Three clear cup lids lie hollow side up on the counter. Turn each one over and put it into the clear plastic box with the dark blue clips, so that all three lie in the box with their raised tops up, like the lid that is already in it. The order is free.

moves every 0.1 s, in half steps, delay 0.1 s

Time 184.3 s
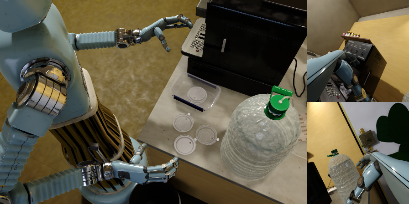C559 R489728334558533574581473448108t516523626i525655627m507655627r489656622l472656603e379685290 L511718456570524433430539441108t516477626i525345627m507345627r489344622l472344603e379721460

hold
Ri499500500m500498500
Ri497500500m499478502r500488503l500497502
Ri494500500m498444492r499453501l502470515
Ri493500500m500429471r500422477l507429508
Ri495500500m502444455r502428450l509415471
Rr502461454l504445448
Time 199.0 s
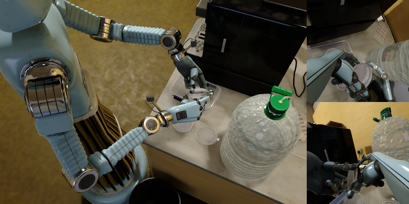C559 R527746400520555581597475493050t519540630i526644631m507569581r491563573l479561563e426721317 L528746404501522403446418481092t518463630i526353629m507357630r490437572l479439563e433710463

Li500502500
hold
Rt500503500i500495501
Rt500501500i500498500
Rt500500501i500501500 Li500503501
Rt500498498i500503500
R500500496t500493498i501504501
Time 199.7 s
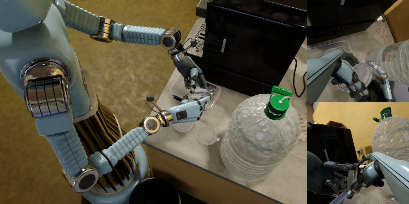C559 R527746400520555581597475493051t519540630i526646630m507569581r491563573l479561563e426721317 L528746404501522403445418481090t518462630i526353629m507357630r490437572l479439563e433710463

R498510471497496497500t499487497i496507499
R497520448490492493500t499488498i493506498
R493524451482486487500t498491498i492504497 L500502504507506494500
R491526467478482481500i495502498 L504508511516512489500
R490524483476480480500 L504510515521516487500
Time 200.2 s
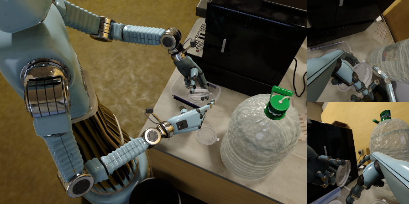C559 R526750391518561577594467504069t517525627i518654628m507569581r491563573l479561563e423720313 L528746405499526403443421479090t519462630i526353629m507357630r490437572l479439563e434710463

R490524489476480480500t500498499 L503510517522518486500
R492522490476480480500i499501500e496504509 L504512515522520486500
R488522492474480480500t500498500e501500503 L506512516522520486500
R489520495474480480500e504500500 L504512515523520484500
R490520498476482480500e507500499 L503512517523518484500
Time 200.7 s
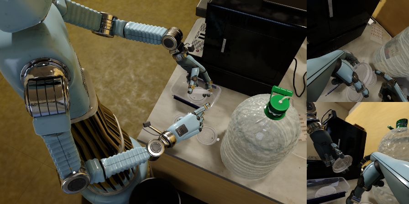C559 R523757387518575564583454531072t516523627i516655628m507569581r491563573l479561563e420721316 L529751410487546412429434476090t519462630i526353629m507357630r490437572l479439563e436707467

R490518498476482480500 L503512517524518486500
R489518500474482480500 L504512515522520486500
R488518501474482480500 L503514512523520484500
R488516503474482480500 L502512514523518484500
R488512503475482478500 L502510514523518484500
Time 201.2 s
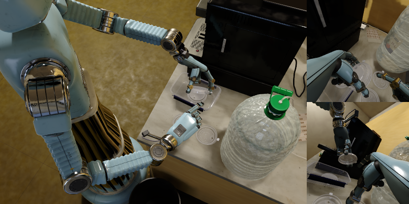C559 R520763387524584548566450556073t516523627i516655628m507569581r491563573l479561563e422721316 L530755415480567428416451478090t519462630i526353629m507357630r490437572l479439563e436705469

R489512504475484478500 L502512514522520486500
R489512506474484480500 L502512514522520486500
R488510508472484479500 L502514514524518485500
R488508508473484477500 L501514512523518484500
R488508508475484478500e507494485 L500514511522518486500
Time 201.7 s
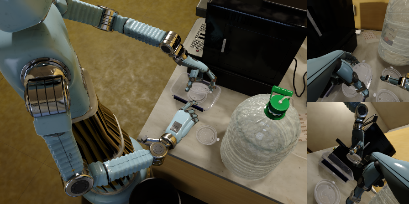C559 R518767387536588530545455577073t516523627i516655628m507569581r491563573l479561563e423720314 L531760419480583448406468485090t519462630i526353629m507357630r490437572l479439563e436704472

R488508508475486478500e509494484 L501514513522518486500
R490508508475486478500 L501514513522520486500
R489508510473486477500 L500514515524520486500
R488506512474486475500 L501514513523518484500
R487506509476486476500 L501514513523518484500
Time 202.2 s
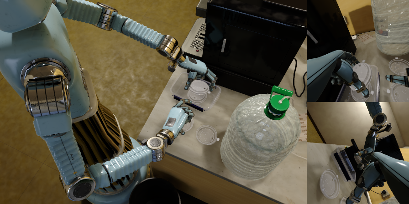C559 R516769389552584515525469592073t516523627i516655628m507569581r491563573l479561563e425718310 L531764424485595471401484498090t519462630i526353629m507357630r490437572l479439563e435703474

R486506511475486478500 L499516513522520486500
R488506512475486478500 L499516513522518486500
R491504511477486479500 L501514513519516487500
R490504508479488479500 L500512511516514488500
R490504507483492484500 L500508509515512491500
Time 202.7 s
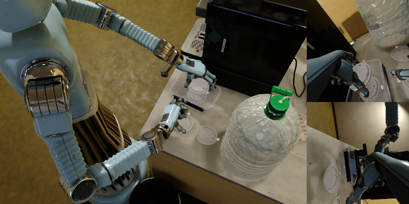C559 R513770392568573504507488599073t516523627i516655628m507569581r491563573l479561563e426717308 L532769429495600492401496513090t519462630i526353629m507357630r490437572l479439563e434704475

R493504506488494488500 L499508506511510494500
R496504505491494491500 L500504504507506494500
L499502502
R499498502498500499500
L500500500500500500500
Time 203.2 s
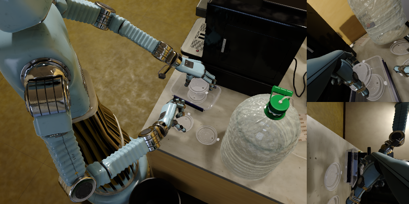C559 R512770393574567501502496600073t516523627i516655628m507569581r491563573l479561563e425718309 L532770430500600500402500519090t519462630i526353629m507357630r490437572l479439563e433704476

hold
R500504500 L500504500
R497530501 L498526499
R497556501e535494491 L497550501
R499564497e526500505 L497556501
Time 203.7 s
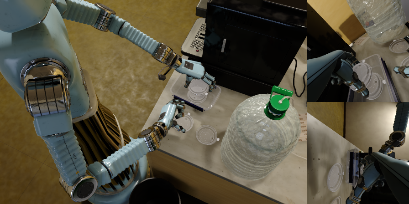C559 R512775393574567501502496600073t516523627i516655628m507569581r491563573l479561563e426718309 L532774430500600500402500519090t519462630i526353629m507357630r490437572l479439563e433705475

R501556498e500514529 L497552501
R497544501 L497540501
R497536501 L498530499
R498526499 L500522500
R498516499 L500514500
